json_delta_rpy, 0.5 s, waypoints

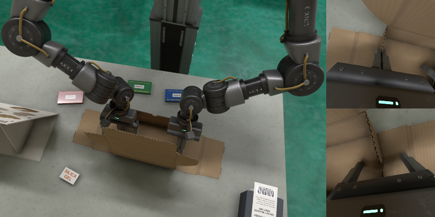R 429 -101 18, 38 -1 -93, -2 -100 0, 110. L 450 130 51, 53 -1 -85, -2 -100 0, 2. Base. Camera 721 104 943, -42 -7 -90, -22 98 3

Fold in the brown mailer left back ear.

{"right": {"position": {"x": -0.4, "y": -1.7, "z": -6.7}, "rotation": {"roll": 0.5, "pitch": -3.5, "yaw": 0.1}, "grip": 0.66}, "left": {"position": {"x": 5.4, "y": -0.6, "z": -10.3}, "rotation": {"roll": -0.1, "pitch": 1.3, "yaw": -0.5}, "grip": 0.00}, "base": {"forward": 0.3, "left": 0.0, "turn_left": 0.0}}
